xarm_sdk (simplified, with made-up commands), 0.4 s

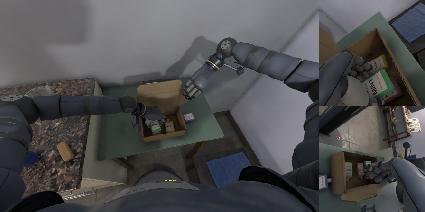R 488 -204 218, 22 30 -93, -81 59 0, 57, tips 15 11 125, 21 83 126, 4 83 125, -13 83 122, -28 86 109. L 402 -18 76, -6 -1 -100, -15 99 0, 45, tips 15 -14 124, 21 -74 125, 4 -74 125, -13 -74 122, -28 -90 109. Base. Head -6 56. Camera 121 -8 670, 56 -6 -83, -11 -99 0
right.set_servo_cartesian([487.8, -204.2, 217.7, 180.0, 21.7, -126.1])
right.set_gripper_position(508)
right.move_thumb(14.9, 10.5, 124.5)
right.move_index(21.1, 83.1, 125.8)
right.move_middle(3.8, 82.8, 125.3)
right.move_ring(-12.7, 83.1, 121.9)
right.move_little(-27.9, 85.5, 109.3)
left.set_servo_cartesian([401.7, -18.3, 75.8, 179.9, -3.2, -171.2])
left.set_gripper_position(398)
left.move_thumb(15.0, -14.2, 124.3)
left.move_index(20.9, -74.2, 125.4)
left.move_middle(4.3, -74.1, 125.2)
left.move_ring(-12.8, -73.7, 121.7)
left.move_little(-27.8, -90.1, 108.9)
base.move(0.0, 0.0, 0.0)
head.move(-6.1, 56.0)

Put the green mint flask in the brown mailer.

right.set_servo_cartesian([487.9, -204.3, 217.6, 180.0, 21.7, -126.1])
right.set_gripper_position(511)
right.move_thumb(15.0, 10.6, 124.6)
right.move_index(21.2, 82.9, 125.8)
right.move_middle(3.8, 83.5, 125.3)
right.move_ring(-12.8, 82.9, 121.9)
right.move_little(-27.8, 85.7, 109.3)
left.set_servo_cartesian([401.2, -17.9, 35.9, 180.0, -3.1, -171.2])
left.set_gripper_position(272)
left.move_thumb(15.5, -18.2, 123.8)
left.move_index(20.9, -71.7, 124.9)
left.move_middle(4.3, -72.1, 124.7)
left.move_ring(-12.8, -72.7, 121.7)
left.move_little(-27.6, -90.2, 109.0)
head.move(-6.2, 56.0)
